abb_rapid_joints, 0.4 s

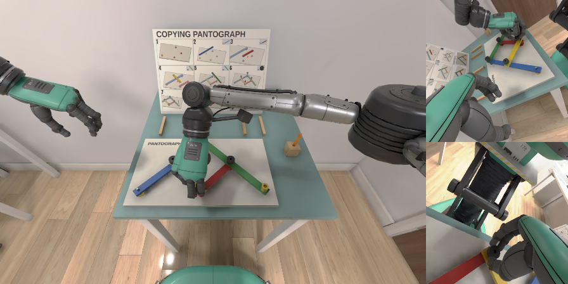R joints 90 16 -93 89 118 -90 -99, 358 33 65, -1 0 -100, -99 17 1, 16, tips 14 31 123, 24 62 125, 6 63 125, -10 43 56, -22 42 51. L joints 91 82 -79 99 123 -78 -67, 452 333 163, -1 0 -100, -16 99 0, 50, tips 15 -14 124, 24 -80 125, 6 -80 126, -10 -40 66, -21 -39 59. Torso joints 210. Base. Head 0 40. Camera 155 0 474, 64 0 -77, 0 -100 0
T_ROB_R: MoveAbsJ [89.9,16.2,-92.6,88.7,117.9,-89.9,-99.1], vmax, fine, tool0;
T_ROB_R: g_MoveTo 16.4;
T_ROB_R: Set_thumb [14.4,31.2,123.5];
T_ROB_R: Set_index [23.7,62.4,124.6];
T_ROB_R: Set_middle [5.5,62.8,124.7];
T_ROB_R: Set_ring [-10.5,43.3,55.6];
T_ROB_R: Set_little [-22.0,41.6,51.0];
T_ROB_L: MoveAbsJ [91.3,81.6,-78.7,98.7,122.9,-77.7,-66.6], vmax, fine, tool0;
T_ROB_L: g_MoveTo 50.4;
T_ROB_L: Set_thumb [14.8,-14.2,124.3];
T_ROB_L: Set_index [23.9,-79.6,125.3];
T_ROB_L: Set_middle [6.0,-79.6,125.6];
T_ROB_L: Set_ring [-9.5,-40.3,65.9];
T_ROB_L: Set_little [-20.9,-38.9,59.5];
Set_torso [209.8];
Set_base [0.0,0.0,0.0];
Set_head [0.0,40.4];

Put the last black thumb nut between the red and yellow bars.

T_ROB_R: MoveAbsJ [89.7,15.9,-92.7,88.4,117.6,-89.8,-99.2], vmax, fine, tool0;
T_ROB_R: g_MoveTo 1.2;
T_ROB_R: Set_thumb [15.5,44.5,119.4];
T_ROB_R: Set_index [22.6,56.2,122.6];
T_ROB_R: Set_middle [5.5,55.7,121.7];
T_ROB_R: Set_ring [-10.3,42.8,55.7];
T_ROB_R: Set_little [-21.6,41.6,51.1];
T_ROB_L: g_MoveTo 50.2;
T_ROB_L: Set_thumb [14.5,-13.9,124.4];
T_ROB_L: Set_index [23.8,-79.6,125.3];
T_ROB_L: Set_middle [6.0,-79.6,125.5];
T_ROB_L: Set_ring [-9.5,-40.3,66.0];
T_ROB_L: Set_little [-20.7,-38.9,59.4];
Set_base [0.0,0.1,0.0];
